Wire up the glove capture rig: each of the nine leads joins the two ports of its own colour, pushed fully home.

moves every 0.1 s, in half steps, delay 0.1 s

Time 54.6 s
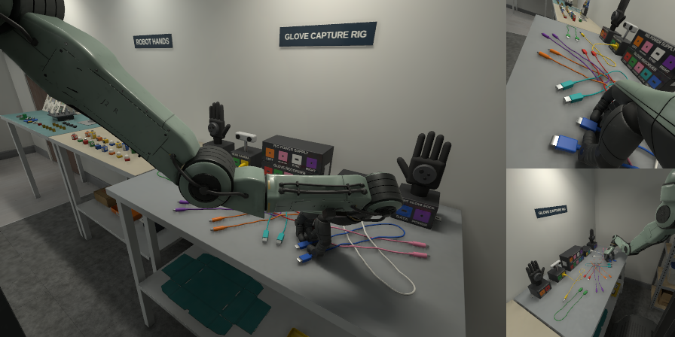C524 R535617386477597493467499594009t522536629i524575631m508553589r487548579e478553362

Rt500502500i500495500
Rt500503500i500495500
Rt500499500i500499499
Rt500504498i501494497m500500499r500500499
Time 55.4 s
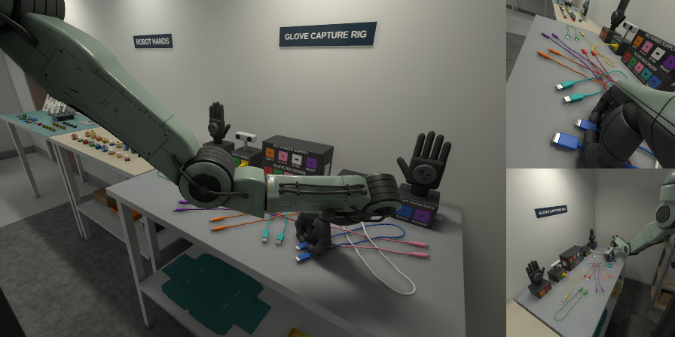C524 R535617386477597493467499594003t522539627i525569630m508553585r487548576e478553362

Rt501505499i500494498m500500496r500500497
Rt501507498i501492496m500500496r500501497
Ri501493497m500500496r500501497
R500500500t501510497i502490495r500501497
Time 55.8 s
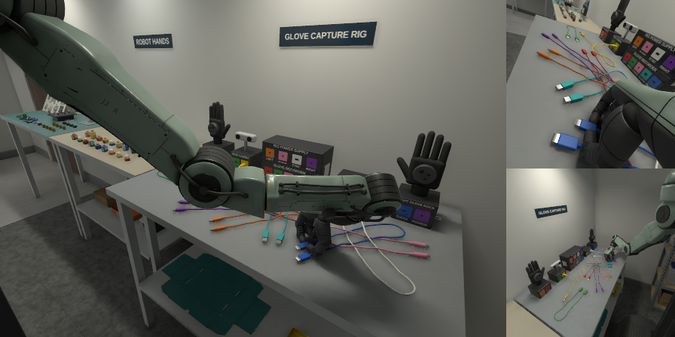C524 R535617386477597493467499594004t522539628i524569631m508553581r487549572e478553362

R501494501502500496500t502516493i503484491m500501497r500501498
R501484501503500492500t503518491i504482489r500501498
R502468509503508492500t502514494i501486492m500501497r500501498
R505454517502522493500t502512495i499487493r500501498
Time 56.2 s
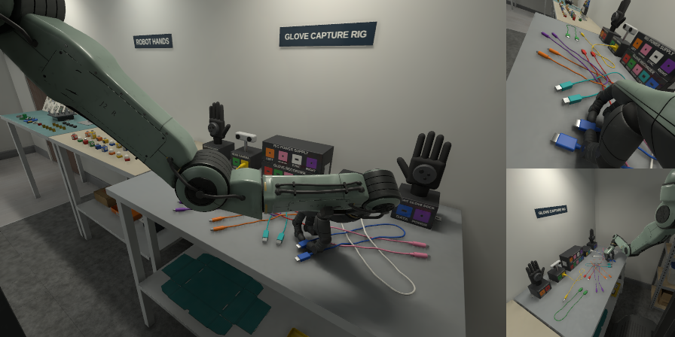C524 R536614387480598495468498595003t522539628i527569631m508554577r487550569e476555362

R505438530503540500500t502513494r500501498
R508430541503554506500t502516493i503484491
R509436549501562507500t503518491i502481489
R506448551501566507500t503521490i501479487
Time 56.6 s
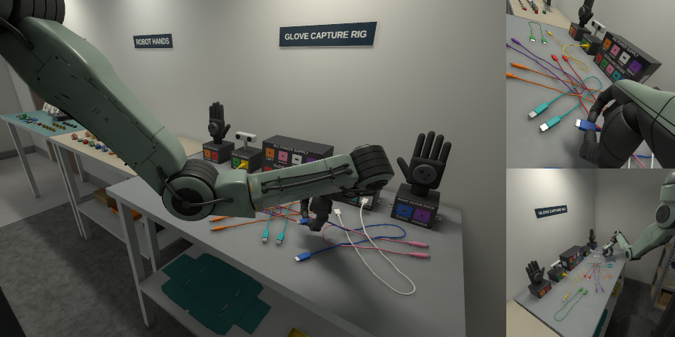C524 R537601394480598502500498600003t521539628i527569631m508554575r487551567e470560362

R506458554503568506500t504524487i503476484
R505470557501572504500t504526486
R504480558501574501500t505525486
R504490558503574500500i505476484
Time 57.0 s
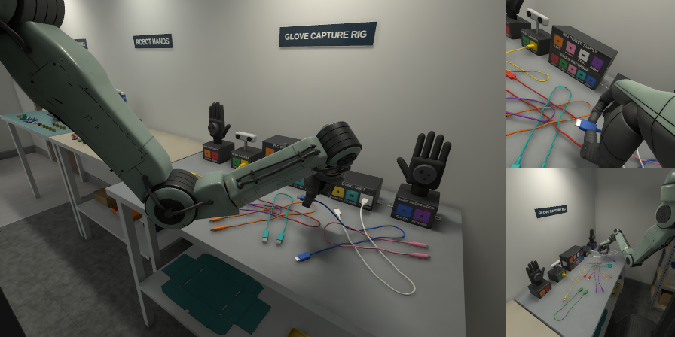C524 R539592407480597513552499586003t521540628i525568631m508554575r487551567e460567364

R503496557501574499500
R503500554501570499500
R503502551501564499500
R504504550499562499500
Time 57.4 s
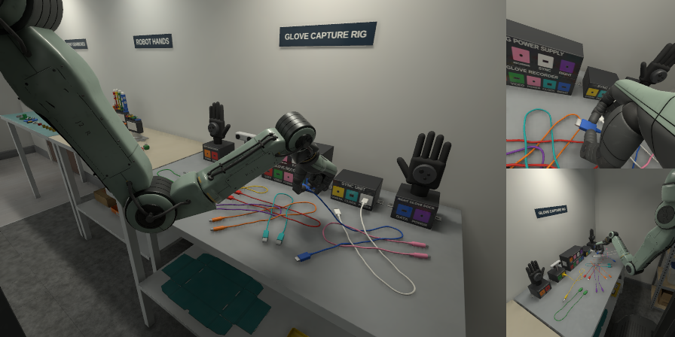C524 R540591420490597523588498547003t521540628i524568631m508554575r487551567e446573369

R504506550499562499500
R504510550500560497500
R502514550499560499500
R502520550499560499500
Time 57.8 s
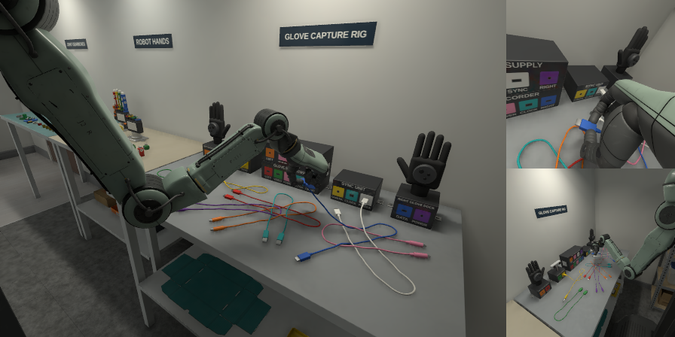C524 R541593430502597525600498502003t521540628i524568631m508554575r487551567e440575376

R503526548499558499500
R504532550500558500500
R507538553500558500500
R509542551499552499500
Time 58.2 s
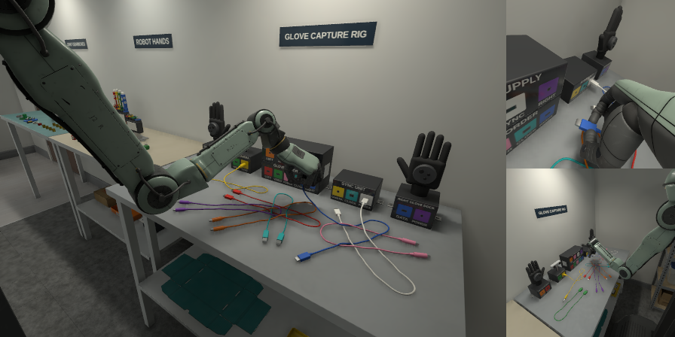C524 R542599441513597522591498458003t521540628i524568631m508554575r487551567e441573386

R509540543499538499500
R508532530500522500500
R508522515
R505512509500502500500
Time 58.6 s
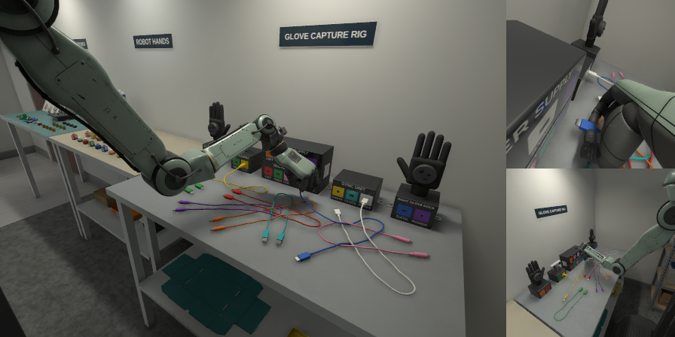C524 R545607449518597517578497437003t521540628i524568631m508554575r487551567e446567397

Rt505524487i505478486
Rt504520490i504482489m500500499r499501499
Rt504516493i503485492m500501498r499501498
Rt503512495i502488494r500501499
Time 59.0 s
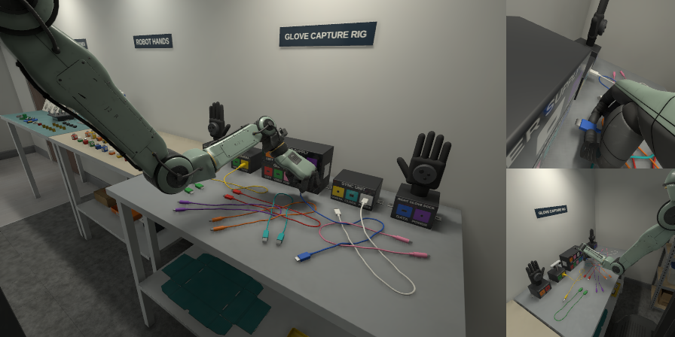C524 R545608450518597517577497437003t521539628i524568631m508554575r486552566e446566398

R501500499m499500500
R504502504503500503500m500499501r500500501
R509502510503500506500
R513500515503500506500
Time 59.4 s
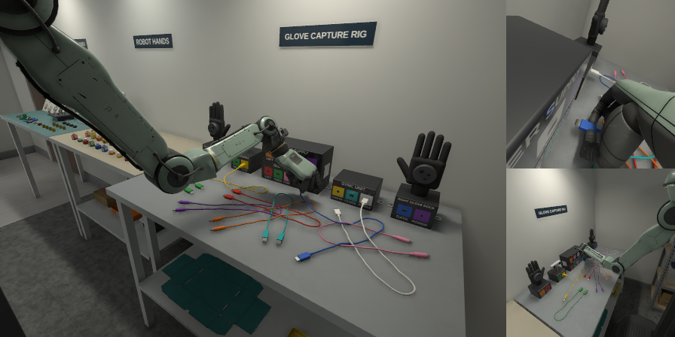C524 R546609451517597518577498437003t522539629i524569631m508554574r486552566e447566398

R515500516504500504500
R513500515503500503500
R508500512
R505500509
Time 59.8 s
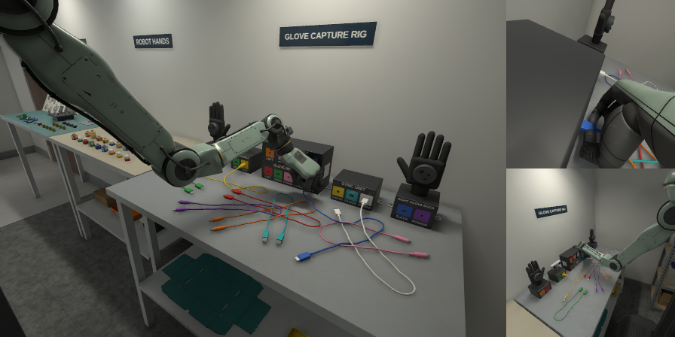C524 R549609454514597520577502437003t522539629i524569631m508554574r486552566e451563401

R504500507
Rt503515493i503485491m500500501r500499501
Rt504518491i504483489
R501500504t504520490i504481488
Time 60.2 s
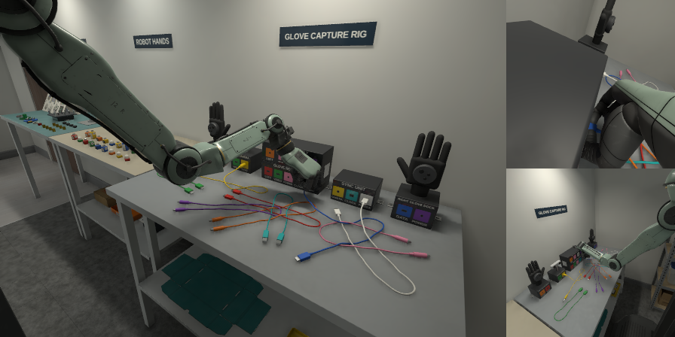C524 R549609454514597520577502437003t521539628i524569631m508554575r486552567e452562402

Rt505522488i505479486
R501498504501498501500t505526485i505476483
R500498506507496507500
R500498506511496512500t505525486
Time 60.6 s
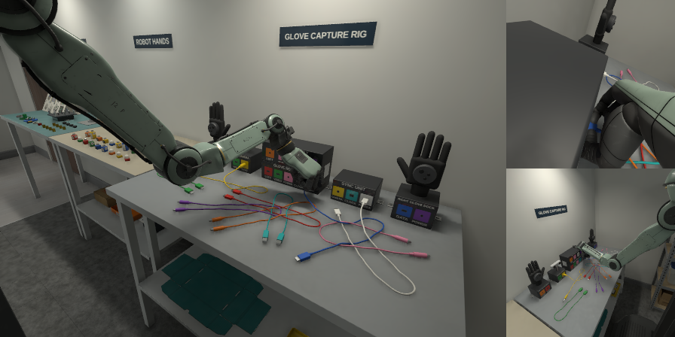C524 R549609454512597521578504437003t521540628i524569631m508554575r486551567e452562401

R501498507508496509500
R500498506500498500500
R500498506487504485500
R500500506479508476500
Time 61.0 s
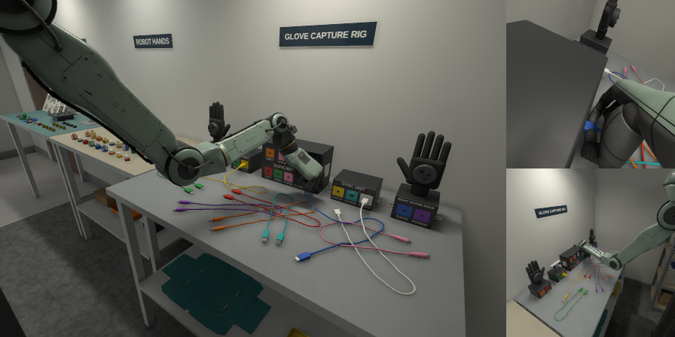C524 R549609454509597523578507438002t521540628i525569631m508554575r486551567e453562400

R500498506485504481500
R501500504496500493500
R503498503505498506500
R501498504511496512500
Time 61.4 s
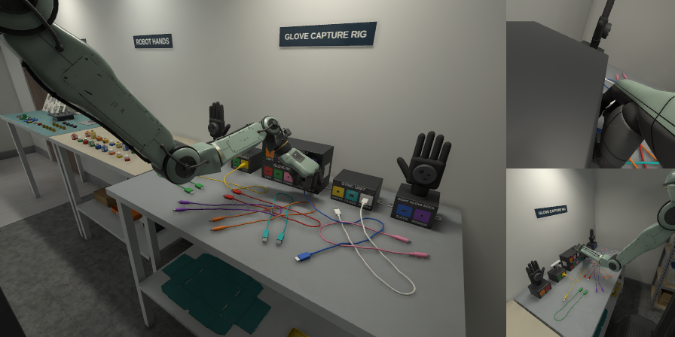C524 R549609454519597515576495436002t520540628i525569631m508554575r486551567e450562403

R501498504508496509500
R500498506
hold
hold
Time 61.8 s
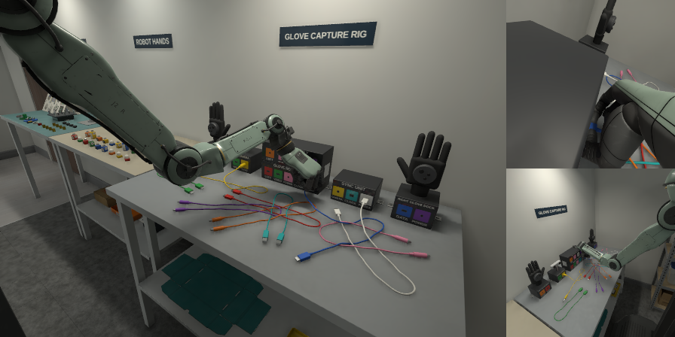C524 R549609454513597520578502437002t520540628i525569631m508554575r486551567e452562401

R502498509500502500500
R504498510500504500500
R505498514500504500500
R506498519500506500500
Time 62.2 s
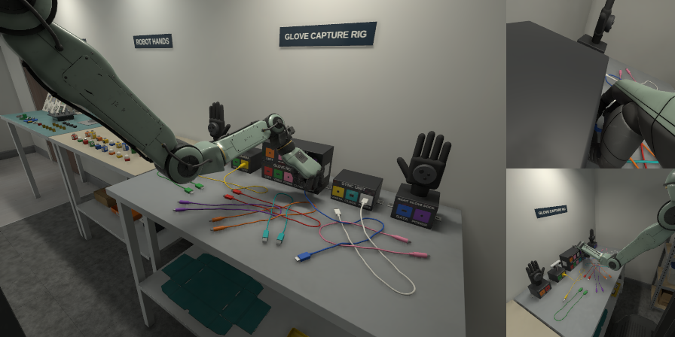C524 R550609455514597519576502435002t520540628i525569631m508554575r486551567e452561402

R507496523500508500500t507525486i505476483
R509496525499508499500
R509498522499506499500t506524486
R509496522
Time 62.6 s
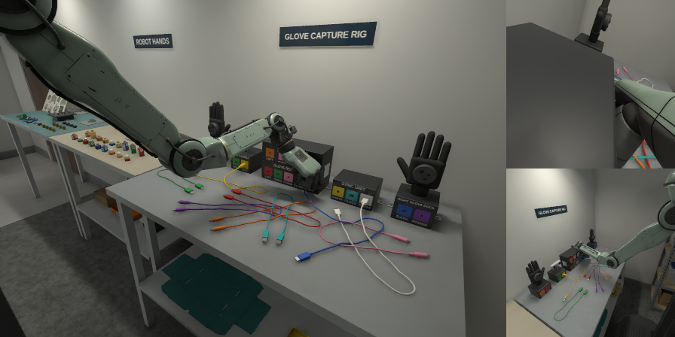C524 R550609456515597518572502430002t519540628i524569631m508554575r486551567e454559405

R510496520501500499500
R509496519
hold
hold
R506496516t505513495i503486493
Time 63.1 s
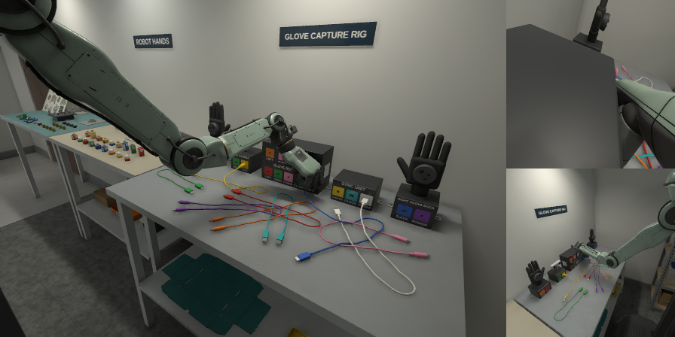C524 R550609457515597518571502429002t517541627i524569631m508554575r486551567e455558406

R505498512t501500500i500499500
R502498509t500499500i499500500
R500500503i499500500
R497502497t500499500i500499499
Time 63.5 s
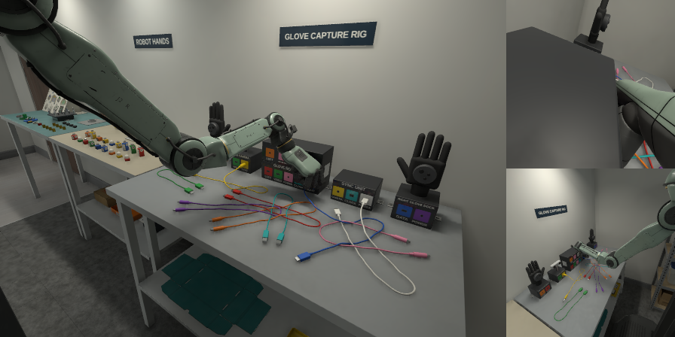C524 R551609457516597519571502430004t517540628i524572632m508554575r486551567e455558406

R496500496499500501500t500498500i500499499
Rt501495500i500504499m500500501r500500501
Rt503493500i499507498m500499506r500498506
Rt504496501i499507498m500499507r501497508
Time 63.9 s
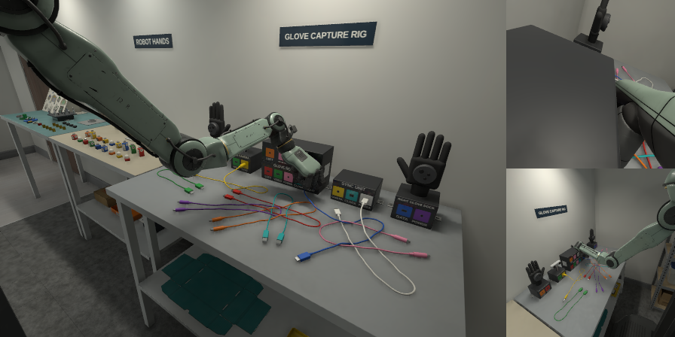C524 R550609457515597518571502430009t517536628i524574631m508554576r486551568e454559406

R499500499t504500501i500503499m500500507r501497508
Rt502503501m499500507r500499506
R497494497t501502500i500498501m499500506r500500504
R496488496t501501500m500499505
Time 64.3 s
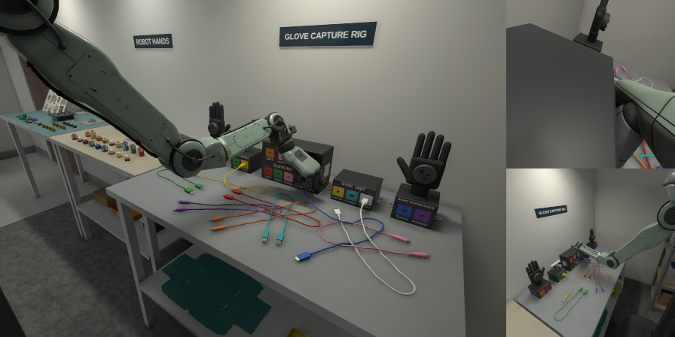C524 R550609456515597518571502430012t521535629i524578630m508553585r487548577e454559405

R496482493m500500502r500500502
R496480493m500500502
R495482494
R496486496
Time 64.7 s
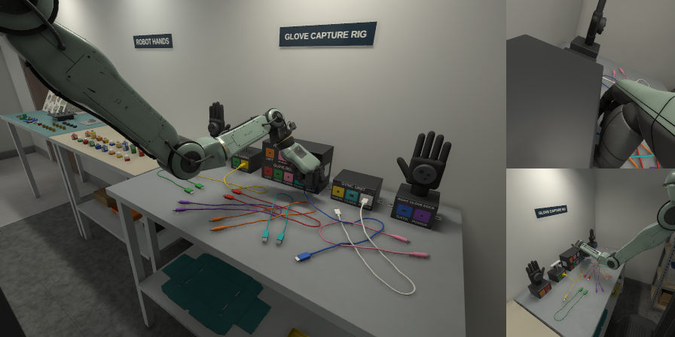C524 R549605455515597518571502430010t522536629i523577631m508553589r487548580e453560405

R497492497
hold
hold
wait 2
R500502500e499492499
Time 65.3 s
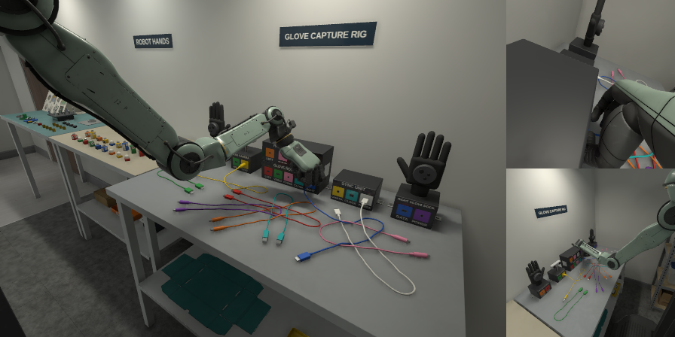C524 R548603455515597518571502430010t522536629i523577631m508553590r486548580e453560404

Re499486499
Re499482499
Re499480499
Re497474497
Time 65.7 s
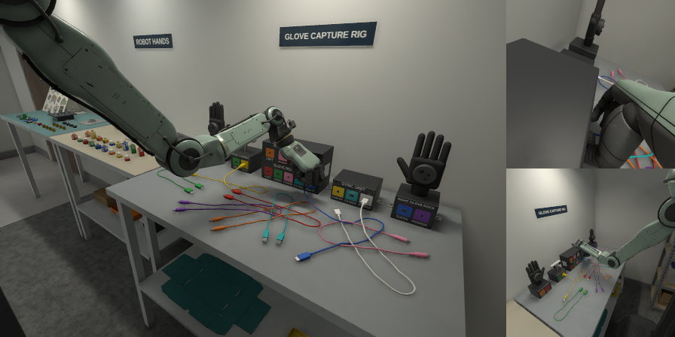C524 R548604455515597518571502430010t522536629i523577631m508553590r486548580e453558404

Re497468497
Re499464499
Re499462499
Re500460500
